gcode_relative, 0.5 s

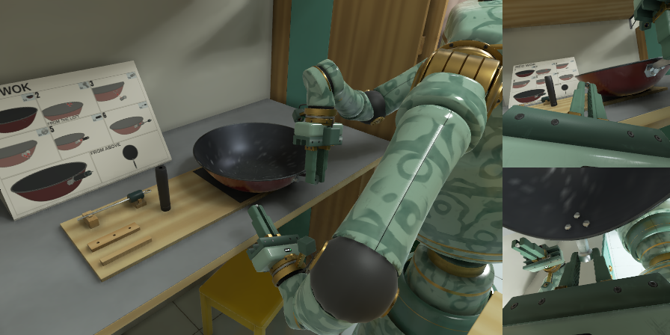R 310 162 101, -16 30 -94, -30 -92 -25, 22. L 369 307 67, 82 -43 39, -28 -88 -39, 7. Base. Camera 24 830 537, 49 -71 -50, -82 -57 1

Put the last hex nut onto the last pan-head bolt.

T1 G91 G1 X0.0 Y0.0 Z0.0 A0.0 B0.0 C0.0 S0.0
T2 G91 G1 X-12.5 Y-100.4 Z-19.5 A-29.3 B0.6 C-4.8 S0.1
